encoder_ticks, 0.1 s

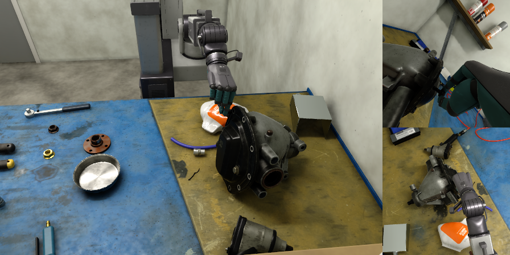R joints 90 111 55 2 -53 -14, 57 -674 1140, -11 -37 -92, 19 -92 34, 0, tips 16 36 122, 17 59 122, 7 33 70, -8 28 65, -17 31 57. Torso joints 598. Camera -96 -1334 1703, 6 73 -69, 100 -8 0
3076,3312,55,2070,1442,1888,0,16,36,122,17,59,122,7,33,70,-8,28,65,-17,31,57,598

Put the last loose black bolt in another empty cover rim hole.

3077,3313,55,2073,1441,1886,0,18,47,118,18,51,120,7,33,70,-8,28,63,-16,31,58,598
